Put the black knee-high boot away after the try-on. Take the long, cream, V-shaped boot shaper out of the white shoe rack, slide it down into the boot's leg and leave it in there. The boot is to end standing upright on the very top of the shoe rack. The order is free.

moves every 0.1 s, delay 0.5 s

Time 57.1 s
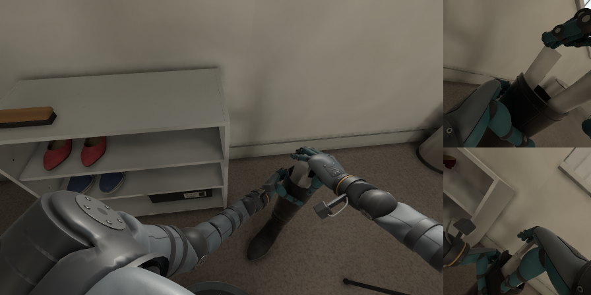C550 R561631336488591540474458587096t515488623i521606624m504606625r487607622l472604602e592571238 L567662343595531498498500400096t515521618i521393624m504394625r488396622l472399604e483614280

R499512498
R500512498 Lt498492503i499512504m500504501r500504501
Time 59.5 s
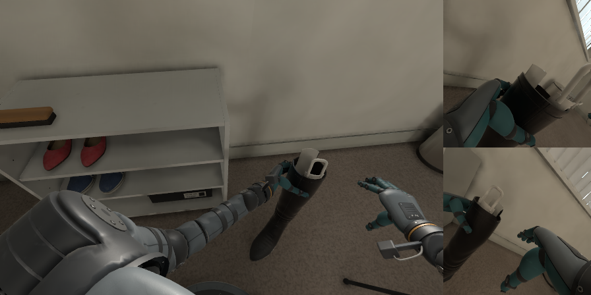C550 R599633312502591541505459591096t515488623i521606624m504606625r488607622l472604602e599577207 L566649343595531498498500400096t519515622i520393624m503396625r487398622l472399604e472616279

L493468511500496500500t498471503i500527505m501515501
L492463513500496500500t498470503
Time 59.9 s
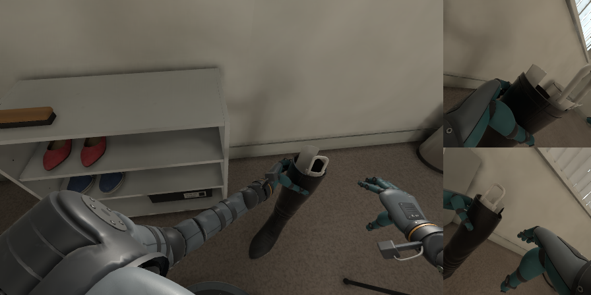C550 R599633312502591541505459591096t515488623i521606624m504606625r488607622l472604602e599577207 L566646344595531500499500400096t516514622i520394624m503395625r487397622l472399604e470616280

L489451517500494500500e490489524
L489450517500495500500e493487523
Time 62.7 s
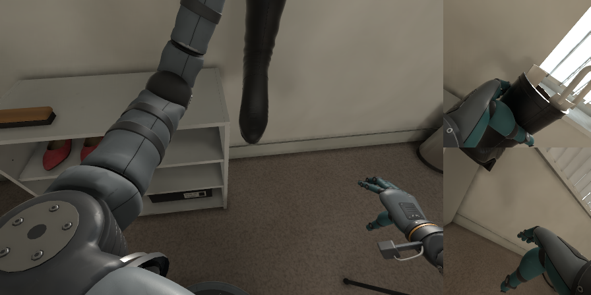C550 R599633311502591541505459591096t515488623i521606624m504606625r488607622l472604602e599577207 L524510401573531561563503423096t515514622i521394624m504395626r487397622l472399604e476555329

L455495514500493500500e483495499
L459498511500494500500
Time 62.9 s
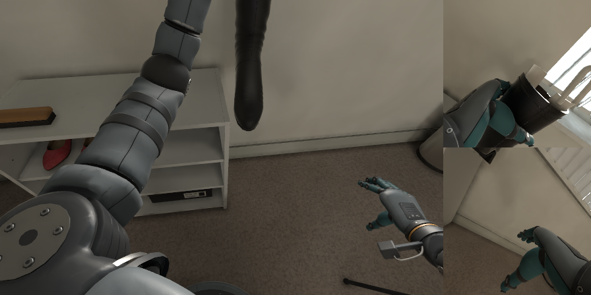C550 R599633311502591541505459591096t515488623i521606624m504606625r488607622l472604602e599577207 L517503406569531565568502427096t515514622i521394624m504395626r487397622l472399604e476548329

L462499509500494500500
L467501507500495500500
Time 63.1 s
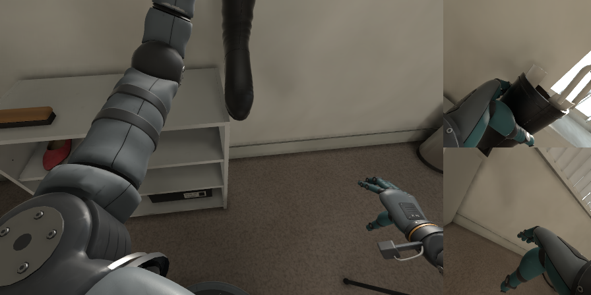C550 R600633311502591541505459591096t515488623i521606624m504606625r488607622l472604602e599577207 L507499410565530570573503431096t515514622i521394624m504395626r487397622l472399604e474543329

L472501506500496499500
L477501505500496499500
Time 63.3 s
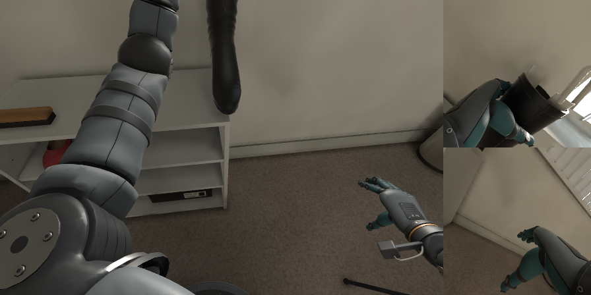C550 R600633311502591541505459591096t515488623i521606624m504606625r488607622l472604602e599577207 L497497414560530574577503436096t515514622i521394624m504395626r487397622l472399604e470540329

L482500503500497500500
L490499500
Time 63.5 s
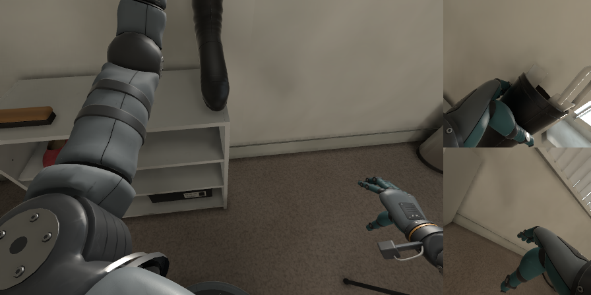C550 R600633311502591541505459591096t515488623i521606624m504606625r488607622l472604602e599577207 L488498417557530576579503439096t515514622i521394624m504395626r487397622l472399604e467540329

L496498498499499499500
hold
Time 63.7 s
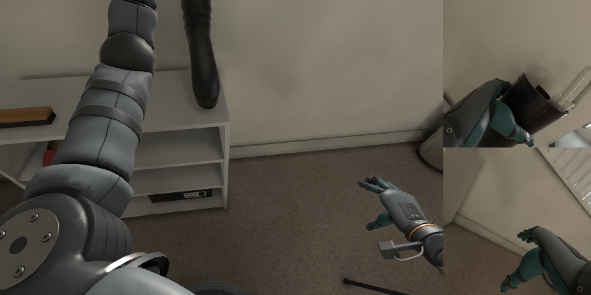C550 R600633311502591541505459591096t515488623i521606624m504606625r488607622l472604602e599577207 L481498419554530578581504442096t515514622i521394624m504395626r487397622l472399604e464540329

hold
hold
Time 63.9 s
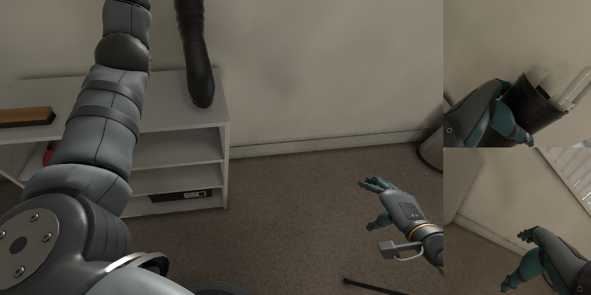C550 R600633311502591541505459591096t515488623i521606624m504606625r488607622l472604602e599577207 L476499421552530580583504444096t515514622i521394624m504395626r487397622l472399604e462540329

hold
L501498497
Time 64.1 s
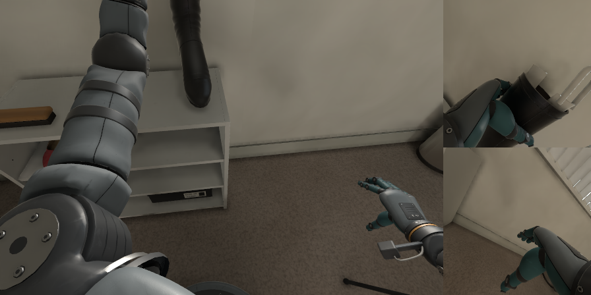C550 R600633311502591541505459591096t515488623i521606624m504606625r488607622l472604602e599577207 L474499421552530580583504445096t515514622i521394624m504395626r487397622l472399604e461540329

hold
hold
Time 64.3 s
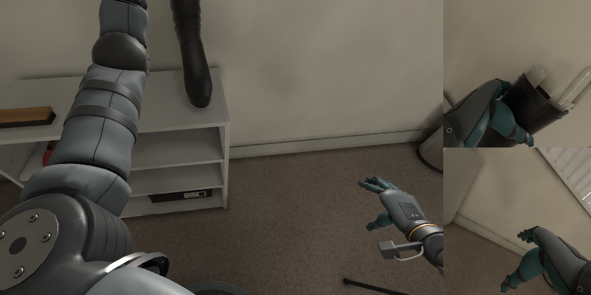C550 R600633311502591541505459591096t515488623i521606624m504606625r488607622l472604602e599577207 L474499421552530580584503445096t515514622i521394624m504395626r487397622l472399604e461540329

L500497497
hold
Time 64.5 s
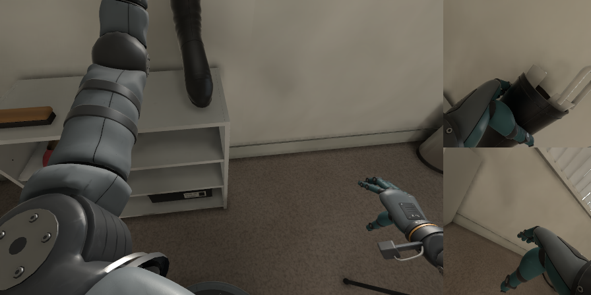C550 R600633311502591541505459591096t515488623i521606624m504606625r488607622l472604602e599577207 L474499421552530580584503445096t515514622i521394624m504395626r487397622l472399604e461540329

L500498497
L500501497
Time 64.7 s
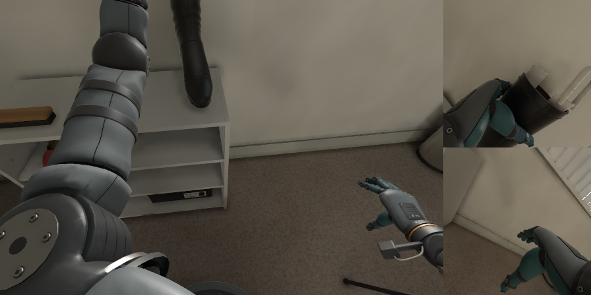C550 R600633311502591541505459591096t515488623i521606624m504606625r488607622l472604602e599577207 L474499421552530580584503445096t515514622i521394624m504395626r487397622l472399604e461540329

L499507496500500499500
L499511496501500499500
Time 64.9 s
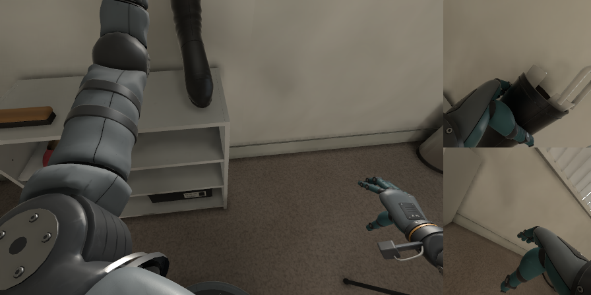C550 R600633311502591541505459591096t515488623i521606624m504606625r488607622l472604602e599577207 L475499421552530580584503445096t515514622i521394624m504395626r487397622l472399604e461540329

L499511496501500499500
L499508496
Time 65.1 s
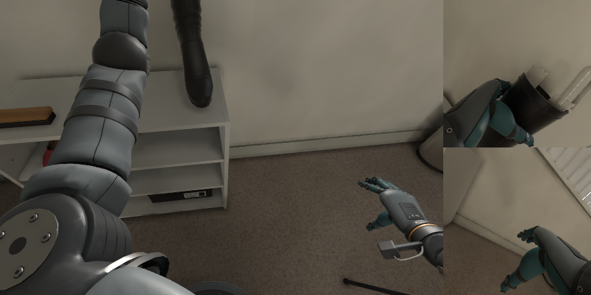C550 R600633311502591541505459591096t515488623i521606624m504606625r488607622l472604602e599577207 L475499421552530580584503445096t515514622i521394624m504395626r487397622l472399604e461540329

L500506496500500499500
L500504497
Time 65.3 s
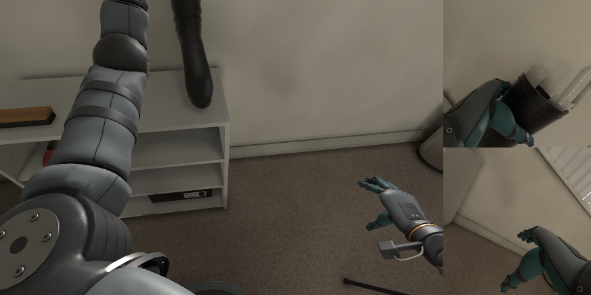C550 R600633311502591541505459591096t515488623i521606624m504606625r488607622l472604602e599577207 L475500421552529580584503445096t515514622i521394624m504395626r487397622l472399604e461540329

L500504498
L500503498
